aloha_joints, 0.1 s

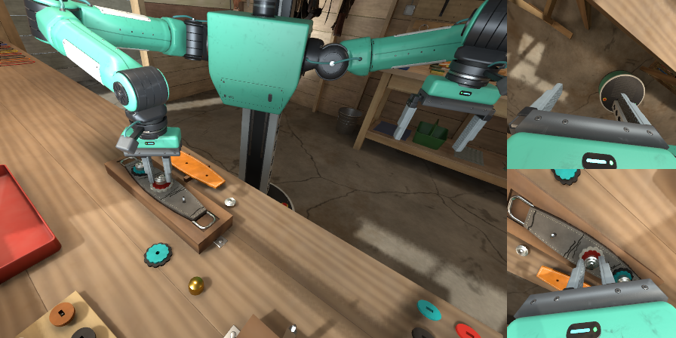R joints 101 29 -104 99 -82 80 -134, 579 -92 69, 0 0 -100, 39 -92 0, 27. L joints 6 106 8 118 110 -94 29, 414 474 216, 0 0 -100, 0 -100 0, 110. Torso joints 569. Base. Camera 938 207 430, -78 -16 -60, -27 96 8
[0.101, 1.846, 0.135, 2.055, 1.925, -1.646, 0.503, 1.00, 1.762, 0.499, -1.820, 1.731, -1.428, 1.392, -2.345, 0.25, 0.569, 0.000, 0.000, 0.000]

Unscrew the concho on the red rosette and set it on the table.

[0.101, 1.843, 0.133, 2.057, 1.921, -1.645, 0.503, 1.00, 1.749, 0.502, -1.800, 1.735, -1.438, 1.404, -2.756, 0.00, 0.570, 0.000, 0.000, 0.000]
